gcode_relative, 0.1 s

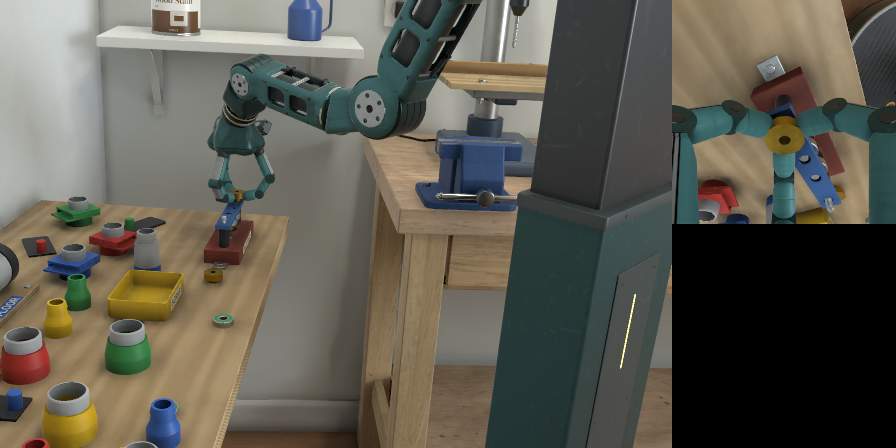R 549 26 68, -1 0 -100, -97 24 1, 22, tips 0 -19 135, 17 10 136, -17 10 135. Base. Camera -500 880 501, 64 -69 -33, -72 -70 6

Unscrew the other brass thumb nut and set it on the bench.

G91 G1 X0.0 Y0.0 Z0.0 A-0.2 B0.4 C-0.9 S10.5
M100 (index) 0.2 1.1 0.4
M100 (middle) -1.0 1.0 -0.6
